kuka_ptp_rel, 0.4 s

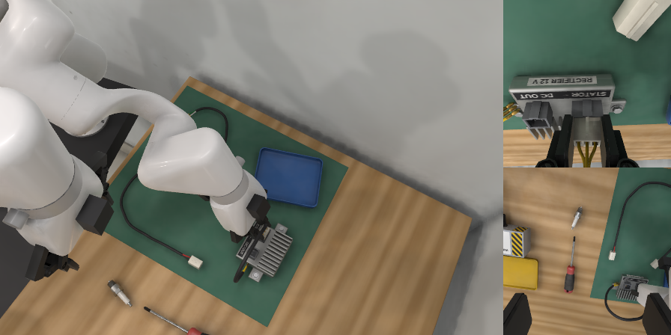R joints 38 -1 4 81 0 101 -138, 390 -34 342, 0 0 -100, 0 100 0, 89. L joints -88 -30 105 123 44 28 161, 598 147 65, 44 -3 -90, 16 99 4, 22. Camera 628 -147 934, -9 43 -90, 94 33 7

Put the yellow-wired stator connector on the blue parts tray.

R: PTP_REL {A1 -0.03, A2 0.06, A3 -0.02, A4 -0.05, A5 0.01, A6 0.00, A7 -0.04}
L: PTP_REL {A1 1.69, A2 -1.55, A3 -1.62, A4 -0.19, A5 -0.88, A6 0.49, A7 1.32}
L: GRIP(0.1)
